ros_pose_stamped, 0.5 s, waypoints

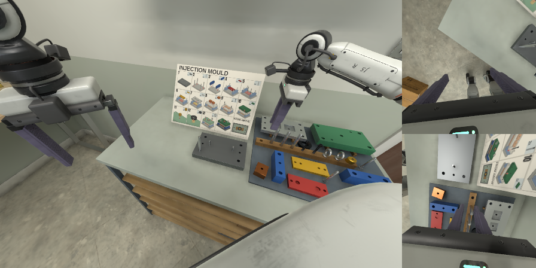R 400 -454 148, 0 1 -100, 75 -66 -1, 30. L 435 115 224, 0 0 -100, 0 -100 0, 128. Base. Camera 145 -32 487, 65 -28 -70, -39 -92 0
right_pose: {position: {x: 0.4002, y: -0.4536, z: 0.1481}, orientation: {x: -0.912, y: -0.411, z: -0.001, w: 0.003}}
right_gripper: {position: 0.0298}
left_pose: {position: {x: 0.4354, y: 0.1149, z: 0.2236}, orientation: {x: 1.000, y: 0.001, z: 0.000, w: 0.001}}
left_gripper: {position: 0.1280}
base: {forward: 0.0000, left: 0.0000, turn_left: 0.000}

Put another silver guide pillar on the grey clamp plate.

right_pose: {position: {x: 0.3913, y: -0.4843, z: 0.1475}, orientation: {x: -0.912, y: -0.410, z: 0.001, w: 0.001}}
left_pose: {position: {x: 0.4357, y: 0.1151, z: 0.2235}, orientation: {x: 1.000, y: 0.001, z: 0.000, w: 0.000}}
